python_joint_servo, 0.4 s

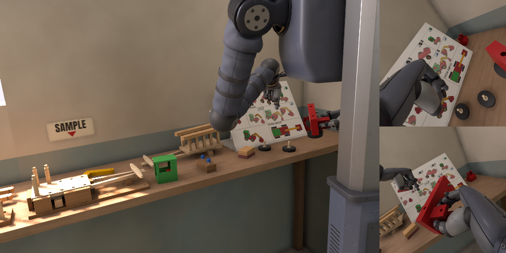R joints -32 45 -33 120 79 23 8, 331 -117 151, 42 83 -36, 91 -38 19, 24, tips 16 26 124, 25 65 125, 7 65 125, -10 43 56, -22 42 51. L joints 21 13 -42 114 6 -76 24, 500 -1 192, 16 -7 -98, -90 41 -17, 0, tips 21 -44 80, 17 -48 125, 6 -43 75, -10 -40 66, -22 -39 60. Torso joints 830. Base. Camera -732 455 443, 97 -6 -24, -8 -99 -7
right.servo_j([-0.550, 0.780, -0.571, 2.102, 1.380, 0.399, 0.147])
right.gripper.move(0.024)
right.move_thumb(0.016, 0.026, 0.124)
right.move_index(0.025, 0.065, 0.125)
right.move_middle(0.007, 0.065, 0.125)
right.move_ring(-0.010, 0.043, 0.056)
right.move_little(-0.022, 0.042, 0.051)
left.servo_j([0.366, 0.219, -0.735, 1.981, 0.108, -1.327, 0.428])
left.gripper.move(0.000)
left.move_thumb(0.021, -0.044, 0.080)
left.move_index(0.017, -0.048, 0.125)
left.move_middle(0.006, -0.043, 0.075)
left.move_ring(-0.010, -0.040, 0.066)
left.move_little(-0.022, -0.039, 0.060)
torso.move(0.830)
base.move(0.000, 0.000, 0.000)

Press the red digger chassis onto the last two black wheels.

right.servo_j([-0.462, 0.907, -0.608, 2.125, 1.255, 0.296, 0.151])
right.gripper.move(0.008)
right.move_thumb(0.018, 0.061, 0.110)
right.move_index(0.022, 0.048, 0.119)
right.move_middle(0.006, 0.048, 0.118)
right.move_little(-0.021, 0.042, 0.051)
left.servo_j([0.365, 0.220, -0.735, 1.982, 0.108, -1.327, 0.428])
left.move_little(-0.022, -0.039, 0.061)
